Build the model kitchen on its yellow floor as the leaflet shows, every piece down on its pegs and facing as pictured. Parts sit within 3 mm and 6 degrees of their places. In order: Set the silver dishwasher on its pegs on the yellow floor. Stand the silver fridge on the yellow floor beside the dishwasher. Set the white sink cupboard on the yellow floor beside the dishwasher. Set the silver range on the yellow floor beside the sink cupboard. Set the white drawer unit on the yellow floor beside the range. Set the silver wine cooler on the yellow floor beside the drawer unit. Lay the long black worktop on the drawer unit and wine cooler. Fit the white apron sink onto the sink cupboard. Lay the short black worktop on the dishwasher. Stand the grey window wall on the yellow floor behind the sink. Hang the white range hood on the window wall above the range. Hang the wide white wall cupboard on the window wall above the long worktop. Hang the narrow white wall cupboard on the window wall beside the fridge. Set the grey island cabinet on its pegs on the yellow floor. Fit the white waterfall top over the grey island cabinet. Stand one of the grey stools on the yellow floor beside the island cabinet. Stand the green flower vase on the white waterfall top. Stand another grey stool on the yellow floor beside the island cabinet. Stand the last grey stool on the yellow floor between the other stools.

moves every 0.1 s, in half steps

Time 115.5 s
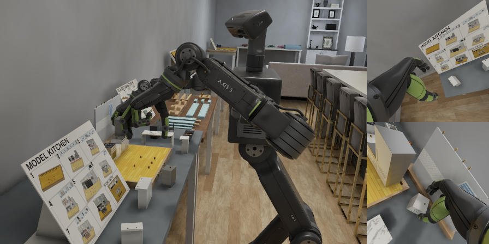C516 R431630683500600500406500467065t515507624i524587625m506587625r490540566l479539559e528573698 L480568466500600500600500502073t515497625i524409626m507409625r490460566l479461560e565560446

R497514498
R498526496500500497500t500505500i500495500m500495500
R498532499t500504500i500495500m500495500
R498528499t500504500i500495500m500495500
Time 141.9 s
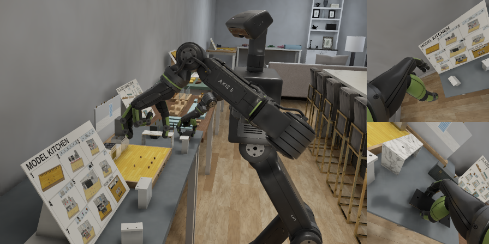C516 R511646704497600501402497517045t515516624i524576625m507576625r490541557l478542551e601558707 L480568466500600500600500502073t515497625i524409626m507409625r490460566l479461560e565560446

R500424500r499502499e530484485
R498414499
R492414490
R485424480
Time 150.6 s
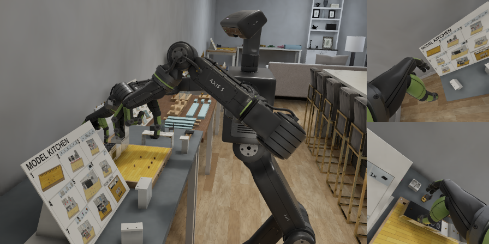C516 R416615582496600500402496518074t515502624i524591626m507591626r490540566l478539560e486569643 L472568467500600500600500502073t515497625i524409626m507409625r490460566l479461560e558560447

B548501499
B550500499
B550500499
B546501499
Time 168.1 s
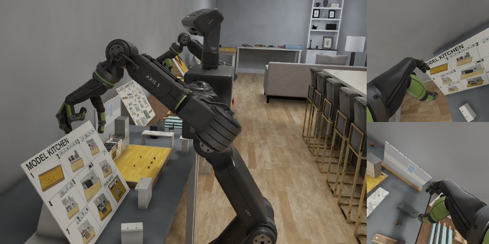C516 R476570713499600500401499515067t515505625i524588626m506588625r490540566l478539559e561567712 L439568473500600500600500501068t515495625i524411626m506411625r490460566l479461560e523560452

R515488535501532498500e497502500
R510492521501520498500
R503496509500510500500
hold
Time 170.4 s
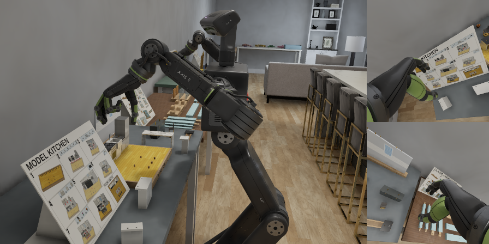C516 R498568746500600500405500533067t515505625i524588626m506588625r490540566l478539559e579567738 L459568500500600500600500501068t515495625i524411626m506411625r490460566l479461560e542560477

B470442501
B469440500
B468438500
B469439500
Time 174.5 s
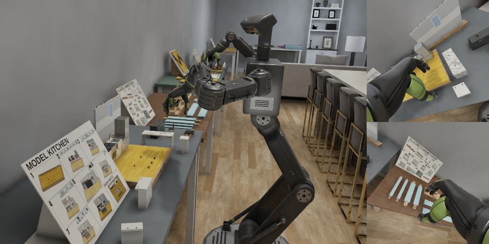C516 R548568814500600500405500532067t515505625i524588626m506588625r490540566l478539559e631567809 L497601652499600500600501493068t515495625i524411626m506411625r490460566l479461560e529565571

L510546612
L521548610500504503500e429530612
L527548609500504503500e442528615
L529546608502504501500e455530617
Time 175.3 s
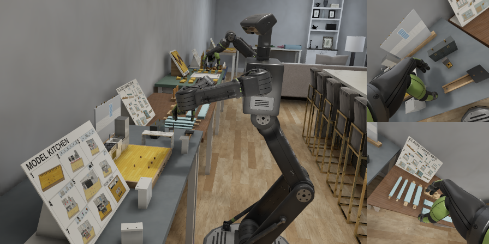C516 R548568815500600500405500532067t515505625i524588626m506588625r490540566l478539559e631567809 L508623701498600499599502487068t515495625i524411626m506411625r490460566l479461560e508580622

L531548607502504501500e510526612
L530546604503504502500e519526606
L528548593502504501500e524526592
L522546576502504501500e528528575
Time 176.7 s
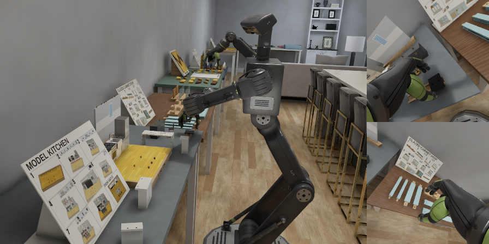C516 R548568815500600500405500532067t515505625i524588626m506588625r490540566l478539559e631567809 L515641729497600501599503484068t515495625i524411626m506411625r490460566l479461560e517593651

hold
hold
L501504496t500497500i500502500m500504500
L502512494t500496500i500504500m500505500
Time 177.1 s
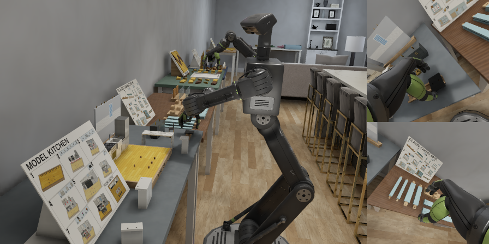C516 R548568814500600500405500532067t515505625i524588626m506588625r490540566l478539559e631567809 L515641729497600501599503484068t515495625i524411626m506411625r490460566l479461560e517593651

L500524493m500505500e511524495
L502530494t500496500i500504500m500505500e517538493
L502526494t500496500i500504500m500505500
L502516497i500504500m500505500
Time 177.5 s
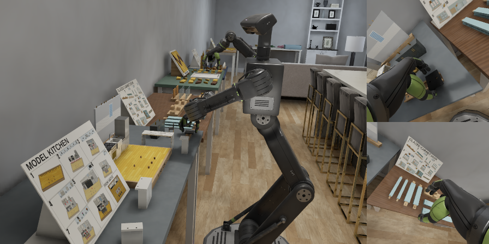C516 R548568814500600500405500532067t515505625i524588626m506588625r490540566l478539559e631567809 L515647728497600500599503484057t515490625i524417626m506419625r490460566l479461560e519599649

L501508498t500496500i500505500m500505500
Lt500496500i500505500m500505500
Lt500496500i500505500m500505500
Lt500501500i500505500m500501500
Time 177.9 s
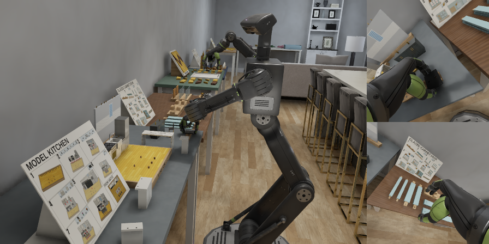C516 R548568815500600500405500532067t515505625i524588626m506588625r490540566l478539559e631567809 L515648728497600501599503484048t515486625i524423626m506424626r490460566l479461560e519599649

Li500506500
Lt500499500i500501500m500502500
Lt500492499i500501499m500504499r500500499l500500499
Lt501487499i499503499m500505499r500500497l500500498
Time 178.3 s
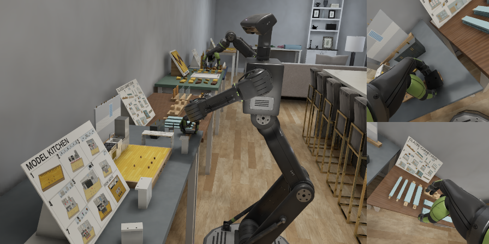C516 R548568815500600500405500532067t515505625i524588626m506588625r490540566l478539559e631567809 L515648728497600501599503484047t515487625i524425626m506425626r490460566l479461559e519599649

Lt501486498i499505499m500506498l500500497
Lr500500497
Li500507499m500507498r500500497l501499497
Lr500500497
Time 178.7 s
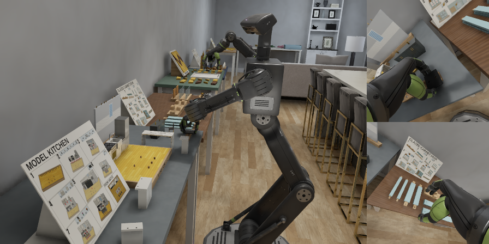C516 R548568815500600500405500532067t515505625i524588626m506588625r490540566l478539559e631567809 L515648728497600501599503484045t516485624i524425625m506425625r490460562l479461556e519599649

Lr500500497l501499498
L501496498r500500497l500500498
L501490498
L501482498i499506499r500499497l500500498
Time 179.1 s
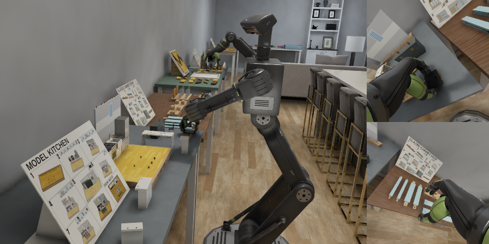C516 R548568815500600500405500532067t515505625i524588626m506588625r490540566l478539559e631567809 L515648728497600501599503484045t516486624i524425625m507425625r490460559l479460553e519599649

L501464498
L501446498
L499430494r500499499l500499499
L492420487e476448500
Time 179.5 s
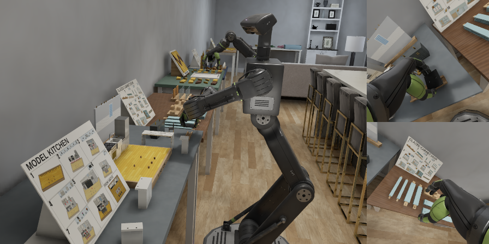C516 R548568815500600500405500532067t515505625i524588626m506588625r490540566l478539559e631567809 L515637728497600501599503484045t516486624i524425625m507425625r490459557l479460552e517595650

L477426470e465434480
L461436451r499499499l500499499e466446457
L445450432
L432460419
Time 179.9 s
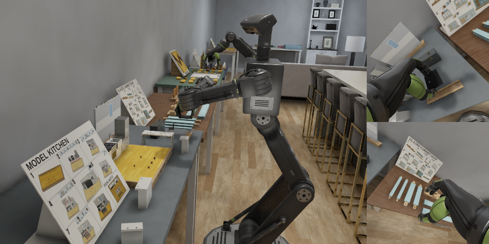C516 R548569815500600500405500532067t515505625i524588626m506588625r490540566l478539559e631567809 L509624720497600501599503484045t516486624i524425625m507425625r490458556l478459551e510584640

L428466411
L425466409
L424468410e497468406
L424468410
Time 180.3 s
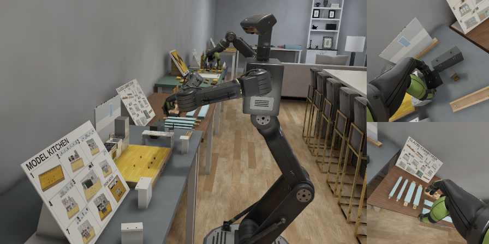C516 R548568814500600500405500532067t515505625i524588626m506588625r490540566l478539559e631567809 L490616699497600501599503484045t516486624i524425625m507425625r490458556l478458551e508579618

L426468410
L425468409
L425468409
L425468409
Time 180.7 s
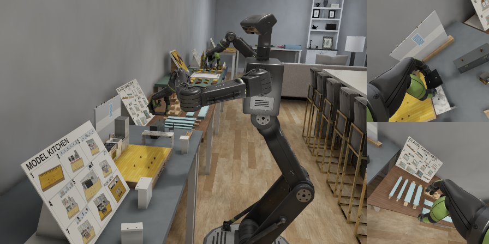C516 R548568814500600500405500532067t515505625i524588626m506588625r490540566l478539559e631567809 L473610679497600501599503484045t516486624i524425625m507425625r490458556l478458551e512574599

L425468409
L425468411
L425468411
L425466409
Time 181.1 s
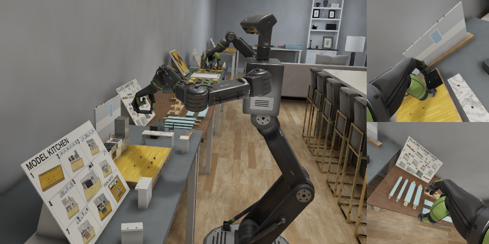C516 R548568814500600500405500532067t515505625i524588626m506588625r490540566l478539559e631567809 L456603660497600501599503484045t516486624i524425625m507425625r490458556l478458551e517571588

L425466409
L426470410
L429474414
L436484421
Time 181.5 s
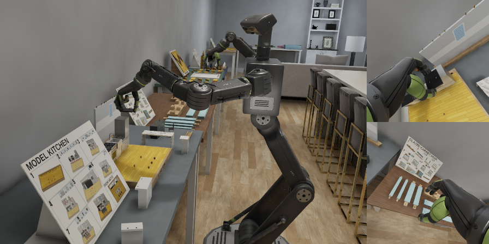C516 R548568814500600500405500532067t515505625i524588626m506588625r490540566l478539559e631567809 L441597642497600501599503484045t516486624i524425625m507425625r490458556l478458551e519568584

L452506440
L466530457
L483556476
L495572489499500502500e505524496
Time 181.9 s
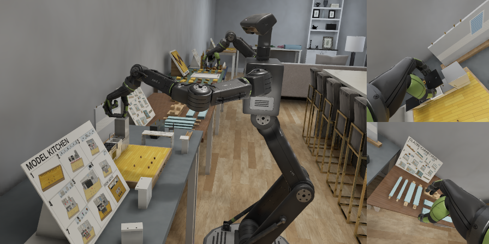C516 R548568814500600500405500532067t515505625i524588626m506588625r490540566l478539559e631567809 L431600631497600501599503484045t516486624i524425625m507425625r490458556l478458551e519570584

L502580497
L503574500
L503560500
L503544500
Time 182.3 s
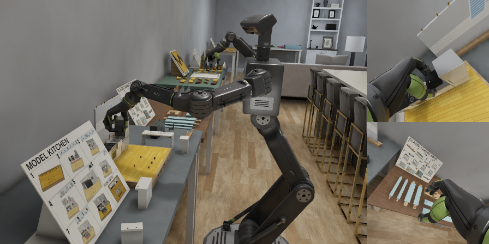C516 R548568814500600500405500532067t515505625i524588626m506588625r490540566l478539559e631567809 L431617630497600500599503484045t516486624i524425625m507425625r490458556l478458551e520576584

L503524500
L501510498
hold
L502500497
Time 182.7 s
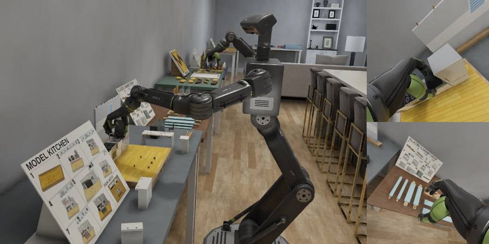C516 R548568814500600500405500532067t515505625i524588626m506588625r490540566l478539559e631567809 L431623630496600500599504484045t516486624i524425625m507425625r490458556l478458551e521578584

hold
hold
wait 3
L502498501501502498500
L500498503500502497500
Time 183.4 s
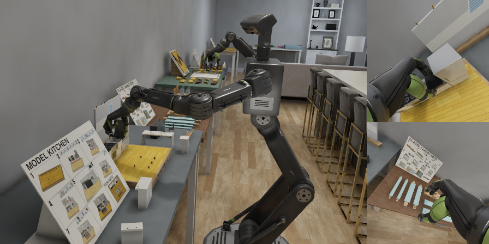C516 R548568814500600500405500532067t515505625i524588626m506588625r490540566l478539559e631567809 L431623631497600501599503483045t516486624i524425625m507425625r490458556l478458551e521578584

L501498506498502499500
L501500508497504498500
L500502507
L499504504
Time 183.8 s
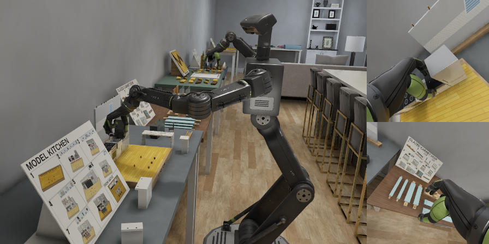C516 R548568814500600500405500532067t515505625i524588626m506588625r490540566l478539559e631567809 L430623632499600499598501481045t516486624i524425625m507425625r490458556l478458551e519578586

L502508501501500498500
L503510500
L503506500
L501504498
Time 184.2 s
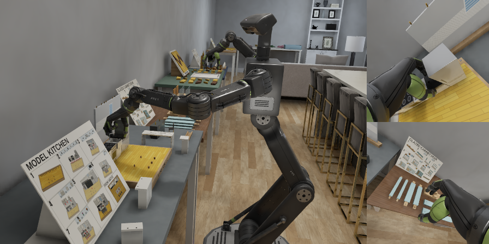C516 R548568814500600500405500532067t515505625i524588626m506588625r490540566l478539559e631567809 L430625633499600499598501481045t515486624i524425625m507425625r490458556l478458551e519579587

hold
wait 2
Lt500490499i500504500m499505499r500499500
Lt500497500i500501500m500502500
Lt500501500i500499500m500499500r500501500
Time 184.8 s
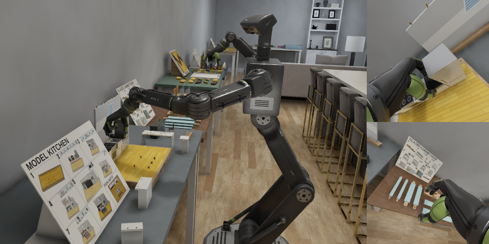C516 R548568814500600500405500532067t515505625i524588626m506588625r490540566l478539559e631567809 L430625633499600499598501481047t515487624i524425625m506425625r490457556l478458551e519579587

Lt500503500i500497500m501497500r500501500
Lt500505500i500495500m500495500
Lt500508500i500490500m500489500r500501504l500501504
Lt500504500i500492500m500491500l500501503
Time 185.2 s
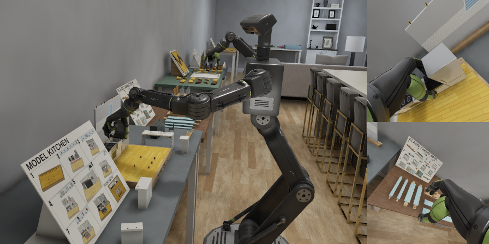C516 R548568814500600500405500532067t515505625i524588626m506588625r490540566l478539559e631567809 L430626633499600499598500481061t515493624i524417625m507417625r490459558l478459553e519579587

Lt500501500r500501507l501502506
Ll500500503
Lr500500504l500500503
Lt500499500r500500502l500500502
Lr500500502
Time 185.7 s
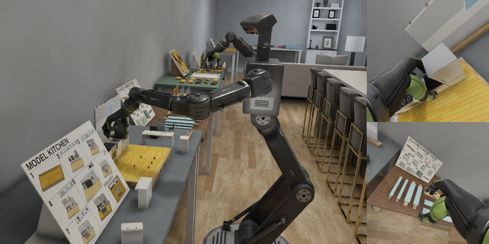C516 R548568814500600500405500532067t515505625i524588626m506588625r490540566l478539559e631567809 L430626632499600499598500481063t515493624i524415625m507414625r490460565l478460558e519579587

hold
Ll501500501
L504494498r500500501
L504488498
L501478498l500501501
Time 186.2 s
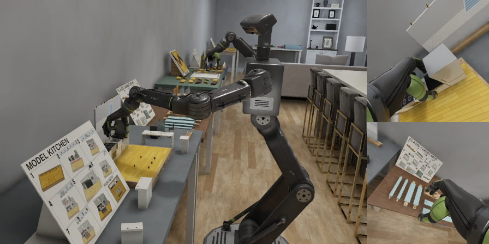C516 R548568814500600500405500532067t515505625i524588626m506588625r490540566l478539559e631567809 L431624632499600499598500481063t515492624i524415625m507414625r490460566l479460559e519578586

L501472498
L501468498
L501470498
L501476498
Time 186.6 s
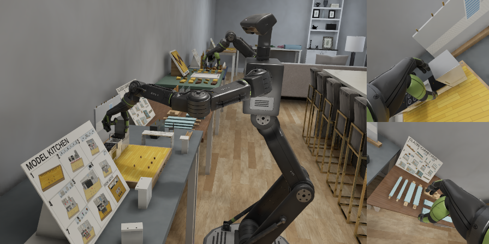C516 R548568814500600500405500532067t515505625i524588626m506588625r490540566l478539559e631567809 L430618632499600499598501481063t515492624i524415625m507414625r490460566l478461560e519576586

L501486498
L501492498
hold
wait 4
L504500498
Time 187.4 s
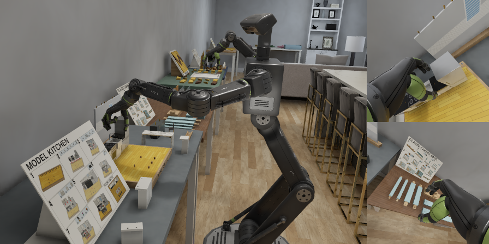C516 R548568814500600500405500532067t515505625i524588626m506588625r490540566l478539559e631567809 L430617633499600499598500481063t515492624i524415625m507414625r490460566l478461560e519575586

hold
hold
hold
L501488498t500488500i500512500m500512500
L501476498
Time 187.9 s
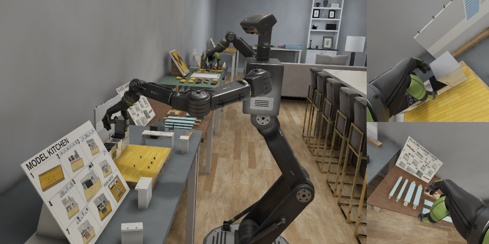C516 R548568814500600500405500532067t515505625i524588626m506588625r490540566l478539559e631567809 L431616632499600499598500481059t515490624i524417625m507416625r490460566l478461560e519575586

L502456501t500488500i500512500m500512500e494476501
L502440504t500490500i500511500m500512500
L503430517t500491500i500505500m500505500
L505434538t500498500i500505500m500505500
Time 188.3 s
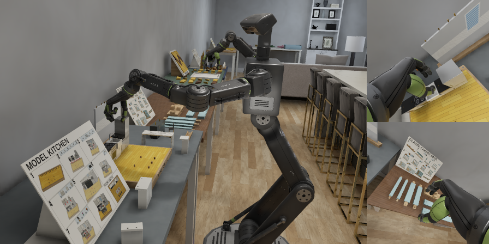C516 R548568814500600500405500532067t515505625i524588626m506588625r490540566l478539559e631567809 L431607633499600499598501482031t515477624i524431626m507431625r490460566l478461560e517570587

L507444563t500497500m500502500
L511456583t500498499i500503499m499503499r500500499
L512464598500498500500t500493499i499504499m499504499r500500497l501499498
L512470606t500499500i500501500m500501500r500500499l501500500e470480572
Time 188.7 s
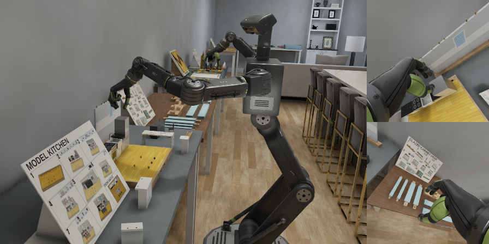C516 R548568814500600500405500532067t515505625i524588626m506588625r490540566l478539559e631567809 L432595652499600499598500482022t515472624i524435625m506435625r490460565l479461559e512566597

L512470608500498500500t500496499i500502500m500502500l500500499e475476575
L513470607t500502501i500498501m500499501r500500502l500500501e477474579
L511474596r500500501
L510480580500498500500
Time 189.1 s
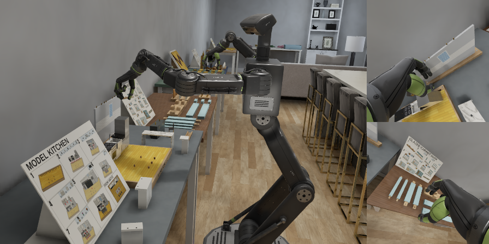C516 R548569815500600500405500532067t515505625i524588626m506588625r490540566l478539559e631567809 L435589676500600499598500483022t515472624i523435626m506435625r490460566l479461559e507561614

L507482556m500499500
L506488533
L504494512
hold
